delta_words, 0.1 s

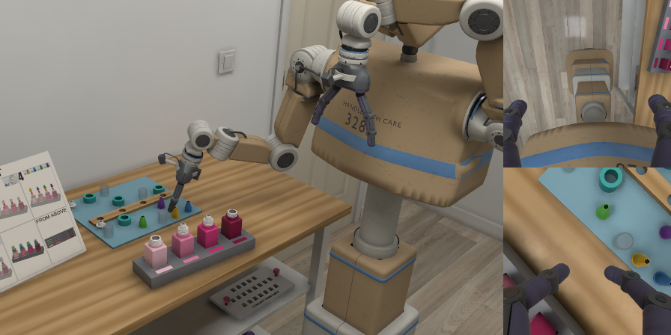R -171 858 1496, -32 95 2, 6 0 100, 37, tips 0 -27 146, 0 26 147. L 229 464 1173, 0 100 0, -72 0 70, 126, tips 0 75 146, 0 -74 147. Base. Camera 973, 3 44 90, 100 -7 0

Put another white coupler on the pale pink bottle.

R left 44 down 19 away 33 cw 14 open 1i500501500 L right 0 B500500500
